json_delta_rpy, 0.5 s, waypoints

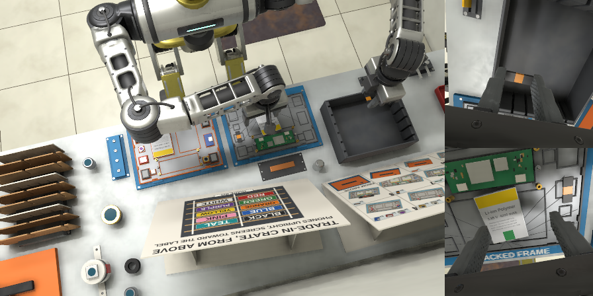R 324 109 46, 0 -1 -100, 8 -100 1, 76. L 362 395 99, 0 0 -100, 100 -1 0, 33. Base. Camera 668 -67 989, -29 5 -96, 25 97 -2

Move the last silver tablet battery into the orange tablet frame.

{"right": {"position": {"x": 1.8, "y": 22.7, "z": -12.1}, "rotation": {"roll": 0.2, "pitch": -0.1, "yaw": 0.0}}, "left": {"position": {"x": 0.0, "y": -0.2, "z": 0.2}, "rotation": {"roll": -0.3, "pitch": 0.1, "yaw": -0.1}, "grip": 0.27}, "base": {"forward": -0.5, "left": 0.0, "turn_left": 0.0}}
